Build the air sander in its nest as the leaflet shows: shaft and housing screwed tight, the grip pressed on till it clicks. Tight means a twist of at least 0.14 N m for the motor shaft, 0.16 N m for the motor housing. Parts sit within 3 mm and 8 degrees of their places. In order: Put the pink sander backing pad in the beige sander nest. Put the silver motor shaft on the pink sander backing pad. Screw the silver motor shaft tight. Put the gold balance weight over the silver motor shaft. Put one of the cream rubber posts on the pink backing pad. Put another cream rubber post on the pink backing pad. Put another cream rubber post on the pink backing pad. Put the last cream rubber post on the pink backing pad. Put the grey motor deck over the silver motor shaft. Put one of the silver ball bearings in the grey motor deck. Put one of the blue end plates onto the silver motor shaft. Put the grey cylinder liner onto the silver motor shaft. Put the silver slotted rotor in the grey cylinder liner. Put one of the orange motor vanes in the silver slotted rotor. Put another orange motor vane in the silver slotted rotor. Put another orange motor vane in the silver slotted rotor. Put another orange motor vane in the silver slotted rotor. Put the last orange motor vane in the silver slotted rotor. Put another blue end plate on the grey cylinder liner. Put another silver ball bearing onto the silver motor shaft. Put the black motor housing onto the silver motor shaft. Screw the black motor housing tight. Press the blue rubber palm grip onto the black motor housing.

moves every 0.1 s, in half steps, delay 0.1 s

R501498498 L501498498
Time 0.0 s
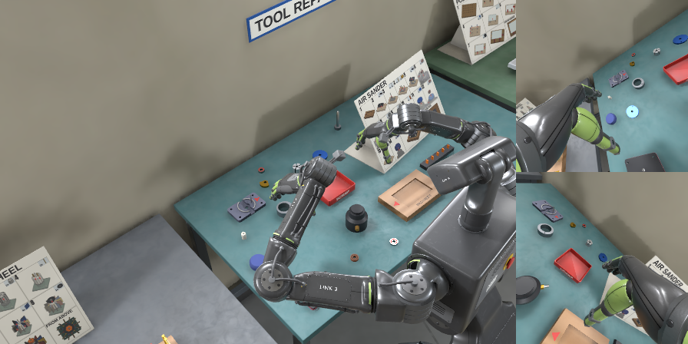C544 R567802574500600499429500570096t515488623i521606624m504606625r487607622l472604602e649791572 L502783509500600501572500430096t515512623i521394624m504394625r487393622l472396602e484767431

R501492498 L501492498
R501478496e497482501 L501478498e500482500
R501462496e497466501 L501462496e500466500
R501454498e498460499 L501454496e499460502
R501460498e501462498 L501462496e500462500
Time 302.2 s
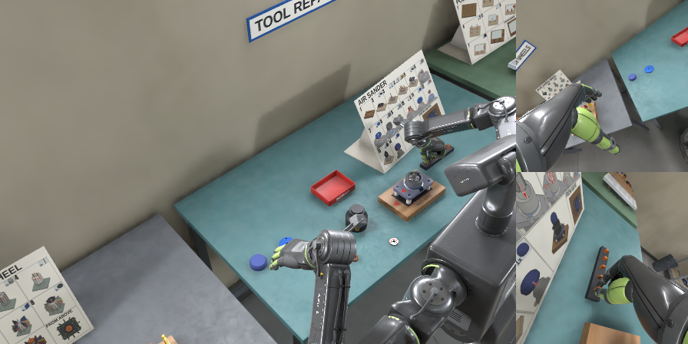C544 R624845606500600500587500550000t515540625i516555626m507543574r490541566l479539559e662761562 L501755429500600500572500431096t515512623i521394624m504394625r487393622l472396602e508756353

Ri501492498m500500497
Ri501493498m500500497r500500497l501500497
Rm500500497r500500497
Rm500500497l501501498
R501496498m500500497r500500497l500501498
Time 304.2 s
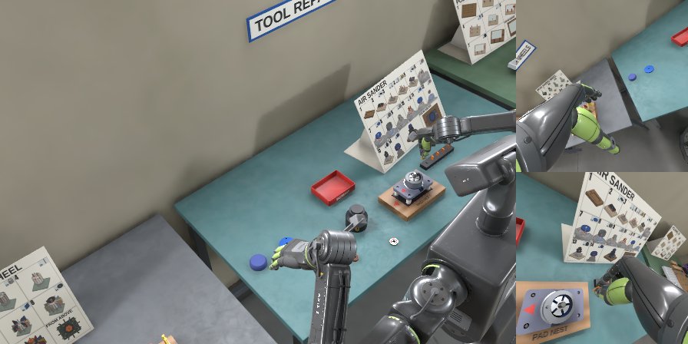C544 R610815580501600500475500597000t515541624i516554625m507544565r490542558l479541552e693760547 L501755429500600500572500431096t515512623i521394624m504394625r487393622l472396602e508756354

R475498451499454502500
R483508464497468501500
R490520480498482499500
R495528490500492500500
R499530496
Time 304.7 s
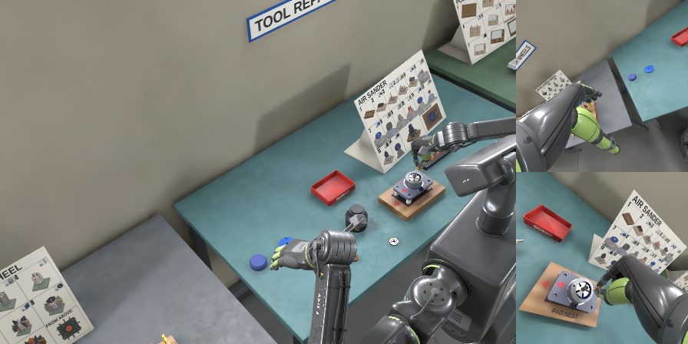C544 R605818571501600500450500587000t515541624i516554625m507544565r490542558l479541552e694761546 L501755429500600500572500431096t515512623i521394624m504394625r487393622l472396602e508756354

R501520498
R500506500499500502500
hold
hold
R501498498502500501500
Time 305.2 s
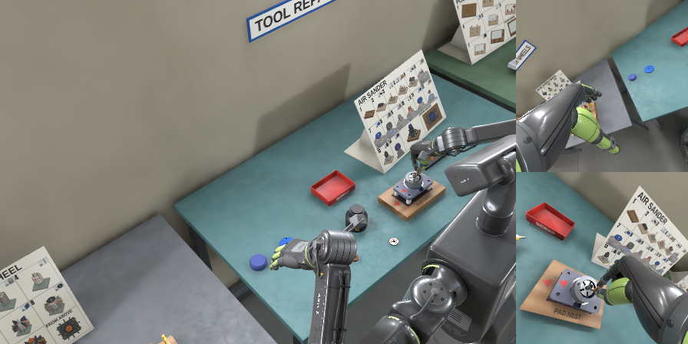C544 R605821571500600500450500587000t515541624i516554625m507544565r490542558l479541552e694761546 L501755429500600500572500431096t515512623i521394624m504394625r487393622l472396602e508756354

R501500496508494507500
R501502492512490515500
R500504494509492512500
R501508496
R501510498
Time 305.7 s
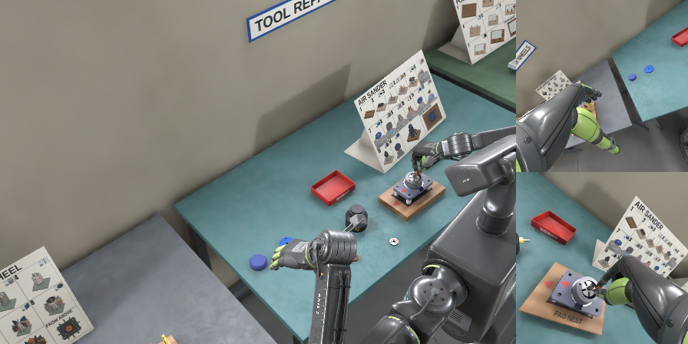C544 R605822570492600506446491584000t515541624i516554625m507544565r490542558l479541552e698762543 L501755429500600500572500431096t515512623i521394624m504394625r487393622l472396602e508756354

R500510500
R498510499
hold
R500502500
hold
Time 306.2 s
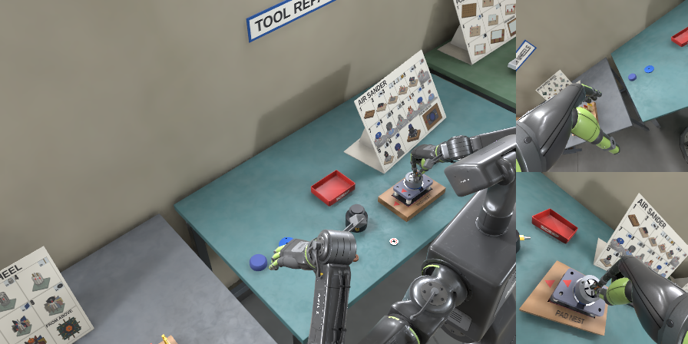C544 R605825570492600506446491584000t515541624i516554625m507544565r490542558l479541552e697762543 L501755429500600500572500431096t515512623i521394624m504394625r487393622l472396602e508756353

hold
R501498498t501507498i501494498
Rt500503499i500498499
Rt500499500i500501500
Rt500497500i500503500
Rt500496500i500503500
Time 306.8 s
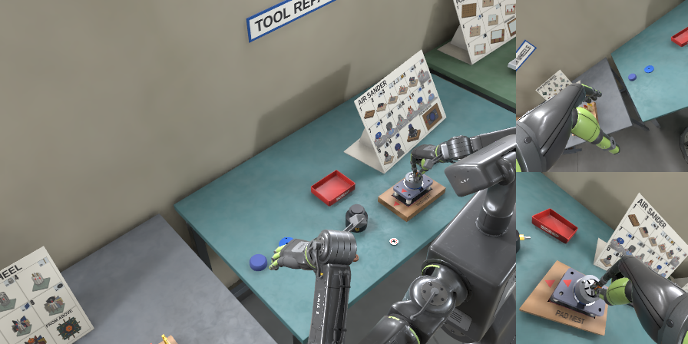C544 R605825570492600506446491584000t515540625i516555625m507544565r490542558l479541552e697762543 L501755429500600500572500431096t515512623i521394624m504394625r487393622l472396602e508756353

Rt500497500
Ri500501500
hold
R500496500
R500482500
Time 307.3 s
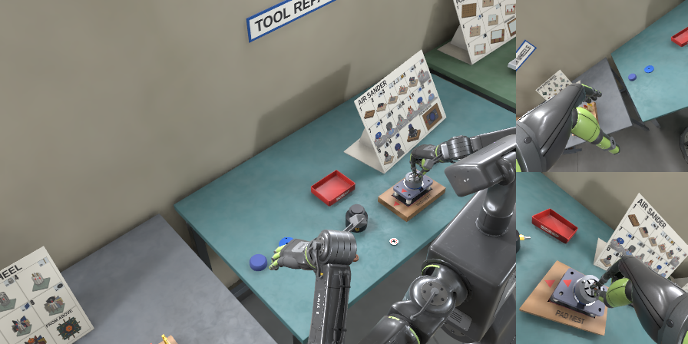C544 R605824570492600506446491584000t514537624i516558625m507544565r490542558l479541552e697762543 L501755429500600500572500431096t515512623i521394624m504394625r487393622l472396602e508756353

R502468501t500498500m500500502r500500502l500499502
R506464506500506500500t500499500m500498504l500500503
R511468517498516499500m500498505r500497504l500499503
R522480533498530499500t501500500m500499504r500498504
R533492552498544499500m500499503l500500502
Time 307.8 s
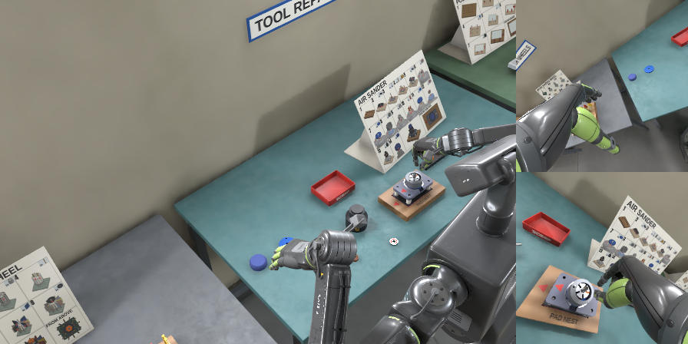C544 R607817574493600506457492590000t515535624i516558625m507542570r490540562l478540556e698762543 L501755429500600500572500431096t515512623i521394624m504394625r487393622l472396602e508756354

R539500563497558497500m500500502r500500502l500500502
R542508568497568497500m500500502r500500502
R540514565496572499500r500500502l500500502
R539518563496572499500m499501502e454480535 Le500502500
R538522560496572499500r500500501
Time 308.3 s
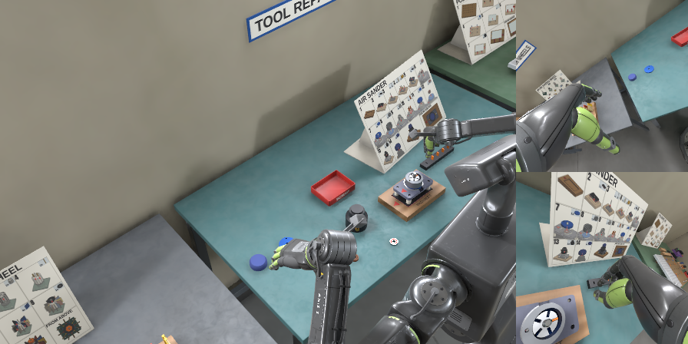C544 R617819590498600504510496599000t515535624i516558625m507542573r490540565l478540558e692760548 L501755429500600500572500431096t515512623i521394624m504394625r487393622l472396602e508756354

R538522560496574499500
R537534558496574499500l501499501
R535540557498572499500
R532548547497564501500
R527550537497554501500
